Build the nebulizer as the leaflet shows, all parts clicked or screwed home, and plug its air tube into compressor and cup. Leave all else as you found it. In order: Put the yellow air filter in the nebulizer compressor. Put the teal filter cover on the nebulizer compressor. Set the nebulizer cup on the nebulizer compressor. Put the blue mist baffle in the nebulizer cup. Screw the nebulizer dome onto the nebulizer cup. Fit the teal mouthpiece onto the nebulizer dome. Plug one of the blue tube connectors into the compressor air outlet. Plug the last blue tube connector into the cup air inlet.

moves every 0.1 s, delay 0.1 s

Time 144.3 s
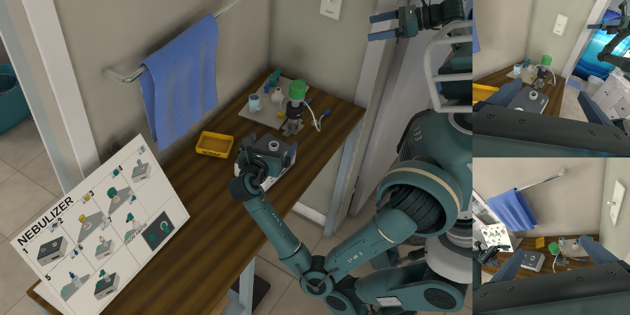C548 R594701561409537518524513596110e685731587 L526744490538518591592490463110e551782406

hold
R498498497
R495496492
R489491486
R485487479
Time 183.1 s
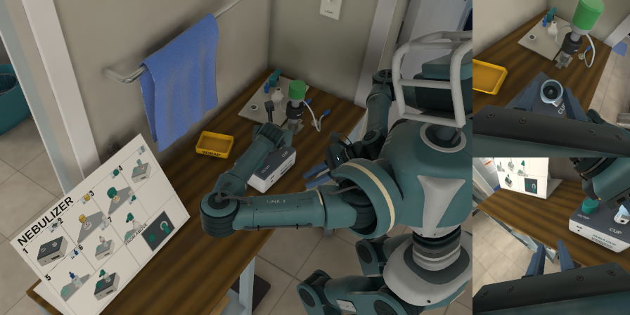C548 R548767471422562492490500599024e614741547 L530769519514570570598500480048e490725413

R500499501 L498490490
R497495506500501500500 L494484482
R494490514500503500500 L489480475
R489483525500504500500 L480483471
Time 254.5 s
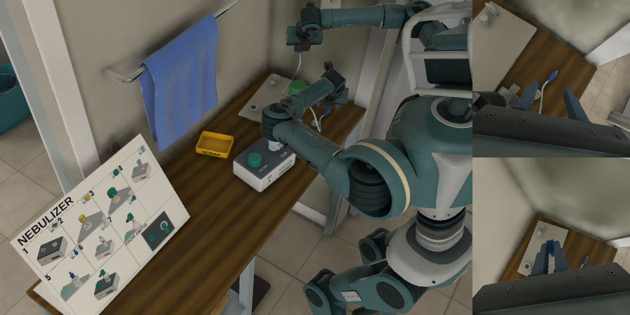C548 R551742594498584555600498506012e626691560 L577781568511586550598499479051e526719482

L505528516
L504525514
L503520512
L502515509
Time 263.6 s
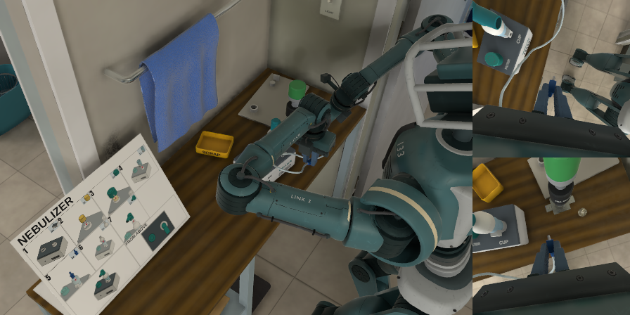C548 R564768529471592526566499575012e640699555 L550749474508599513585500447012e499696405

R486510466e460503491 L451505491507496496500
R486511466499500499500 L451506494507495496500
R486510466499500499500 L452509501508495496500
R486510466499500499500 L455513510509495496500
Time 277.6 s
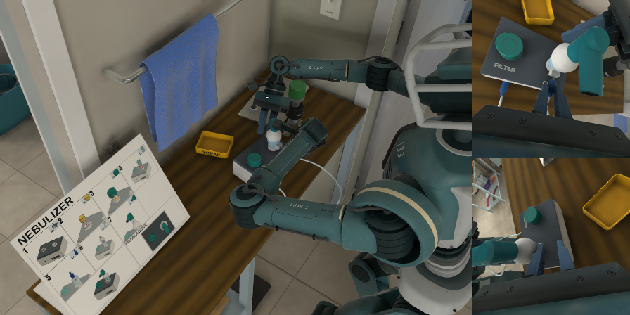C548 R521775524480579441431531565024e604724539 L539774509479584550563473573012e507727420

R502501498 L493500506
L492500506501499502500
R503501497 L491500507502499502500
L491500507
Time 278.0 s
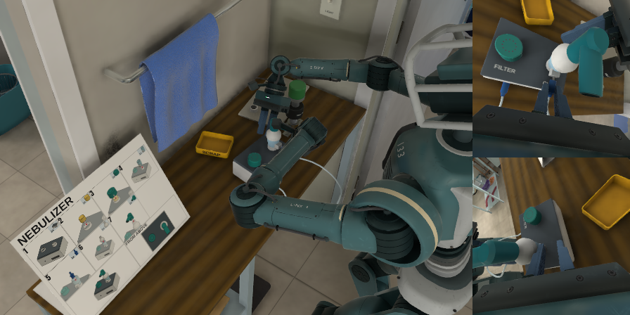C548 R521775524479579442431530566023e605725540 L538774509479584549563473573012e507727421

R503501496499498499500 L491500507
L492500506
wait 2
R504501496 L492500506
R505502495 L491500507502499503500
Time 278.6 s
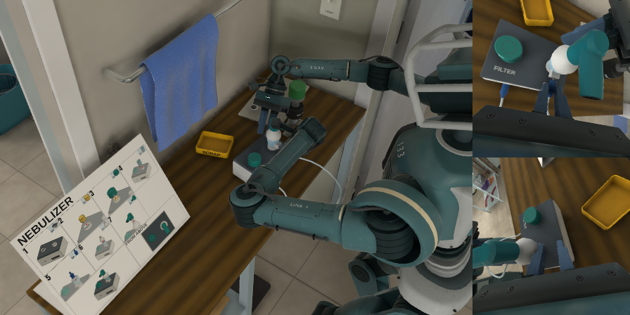C548 R521775525479579442431530566023e605725540 L538774510479584550563473573012e507727421

R506502494 L489499508
R507502493 L488499509
L487499510
L487499509503498503500
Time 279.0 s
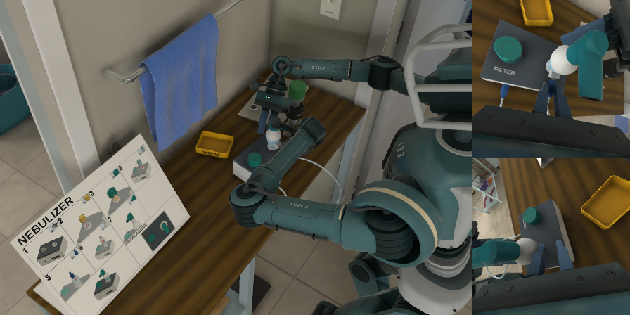C548 R521775524478579443432529567022e606725541 L538774510479584549563473573012e507726421

hold
hold
R508502492 L487499509
R509502491 L486498509
R509503490 L485498510504498504500
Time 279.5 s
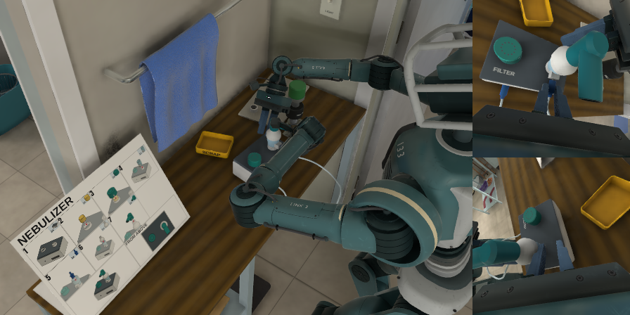C548 R521775524477579443432529567022e607725541 L537774510479584550563473573012e507726421

R510503489 L485498510
L485498510
hold
hold
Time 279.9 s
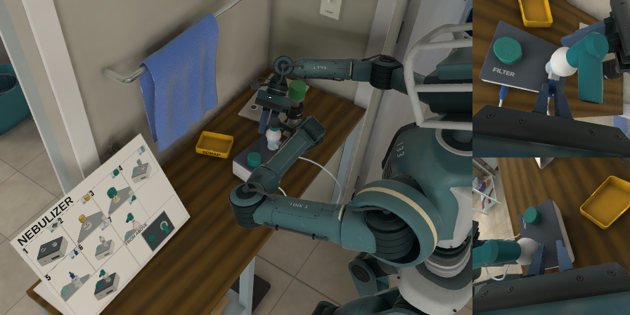C548 R521775525476579444432528568021e608725542 L537774511479584550564473572012e507727421

hold
R504502495498498497500 L493498504502499502500
R500500500497499497500 L500498500500501501500e498496499
R500500500498499498500 L501498499
R500499500
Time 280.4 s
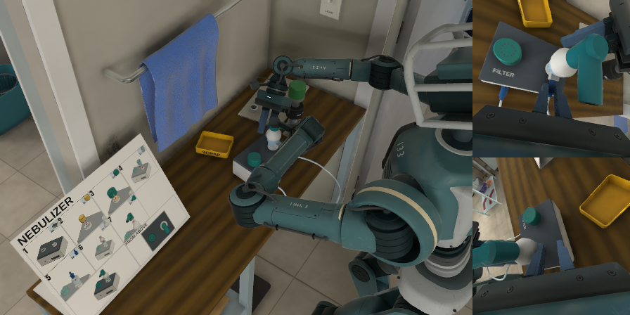C548 R521775525477579443433530568024e607725541 L537774511479584550564473572012e507726421

L502498499500500500500
hold
hold
hold
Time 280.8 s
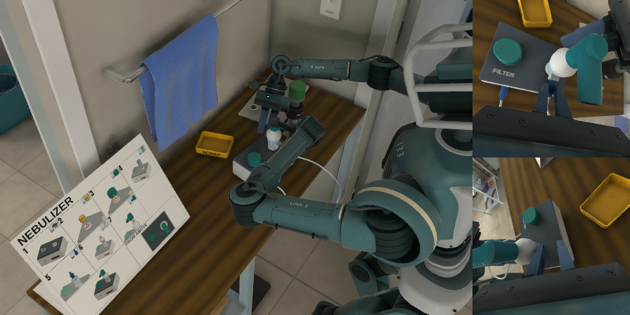C548 R521775525478579442433531567024e606725541 L537774511479584550564473572012e507726421

hold
hold
R500499499
hold
hold
L500500500
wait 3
R501494502 L500500500500500500512
R501487507 L501498499
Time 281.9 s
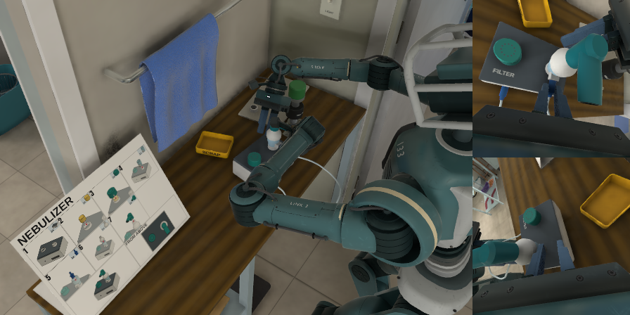C548 R521775525478579442433531567024e606725540 L537774511479584550564473572012e507726421

R502477513 L503492495
R502469517 L506485489
R502462515 L508475480
R501457510 L509467472
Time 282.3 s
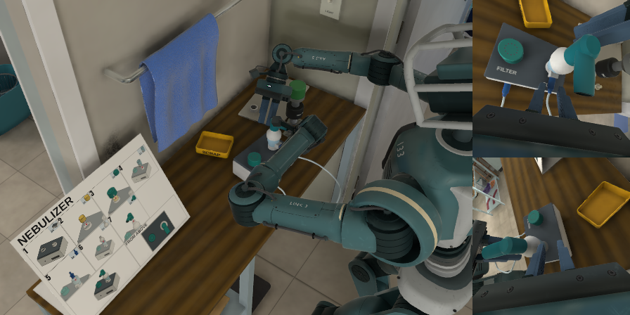C548 R521766530478579442433531567024e606720542 L538771509479584550564473572024e506724420

R501458507 L508467466
R501462505 L506470465500500500500
R501472504 L504478472
R500481502 L503485480
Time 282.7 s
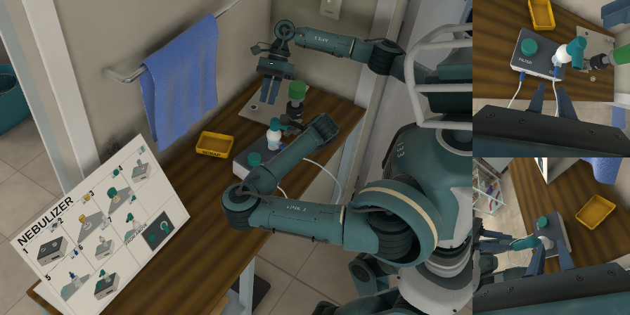C548 R522748534478579442433531567024e605711543 L542757495479584551564473572024e502719413

R500491501 L502493490e497492495
hold
L500500500
hold
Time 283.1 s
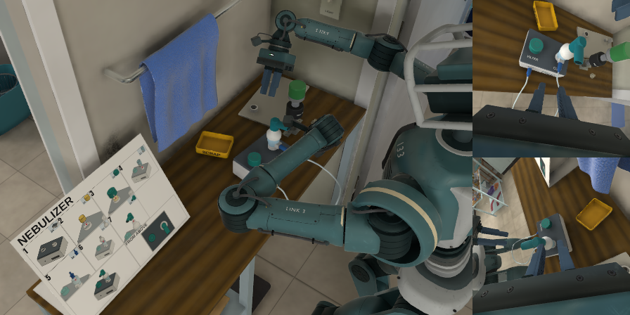C548 R522743534478579442433531568024e605708543 L543753489479584550564473572024e501716410

hold
hold
hold
R500501500
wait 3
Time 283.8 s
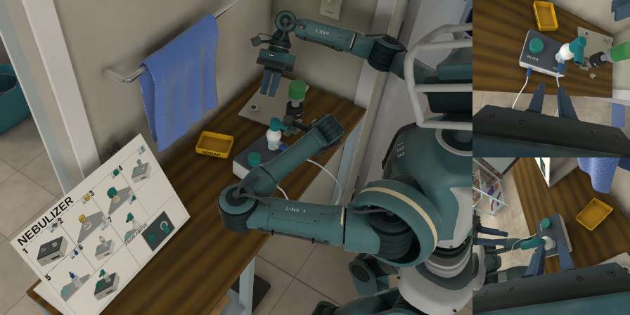C548 R522743534478579442433531567024e604709542 L543753489479584550564473572024e501716410

hold
hold
hold
hold
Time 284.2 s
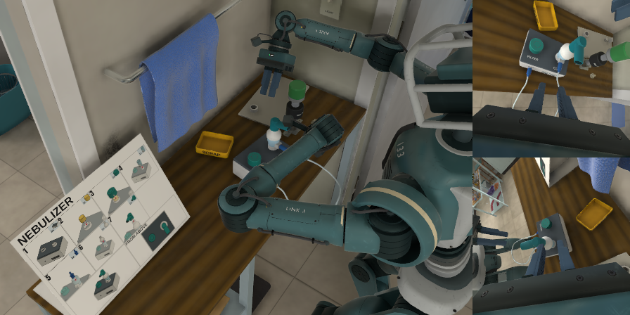C548 R522743534478579442433531567024e604709542 L543753489479584550564473572024e501716410

hold
hold
hold
hold
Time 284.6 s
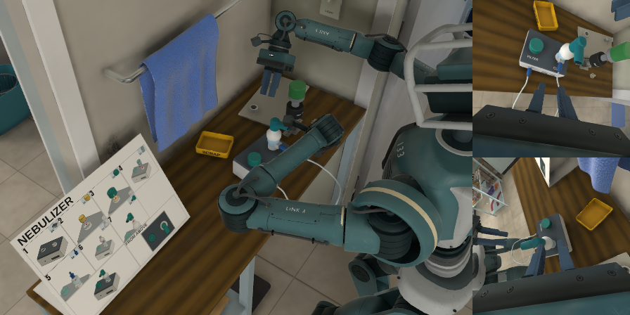C548 R522743534478579442433531567024e604709542 L543753489479584550564473572024e501716410

done
